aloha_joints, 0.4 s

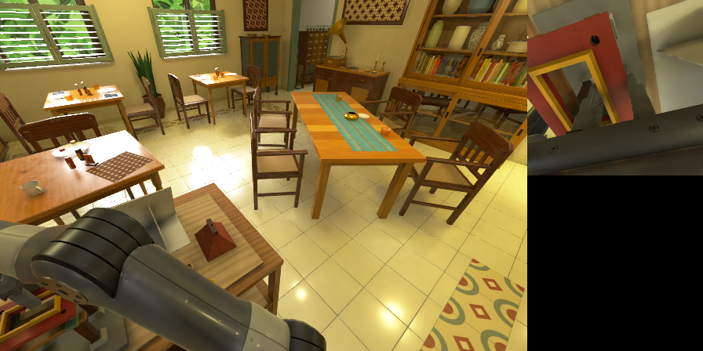R joints -41 52 41 0 87 -49, 513 399 206, -1 0 -100, 100 0 -1, 31. Torso joints 498. Base. Camera 12 103 719, 65 -48 -59, -59 -80 0
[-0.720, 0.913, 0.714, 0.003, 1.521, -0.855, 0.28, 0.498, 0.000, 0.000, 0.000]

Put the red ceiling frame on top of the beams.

[-0.722, 0.917, 0.756, 0.004, 1.477, -0.854, 0.00, 0.498, 0.000, 0.000, 0.000]
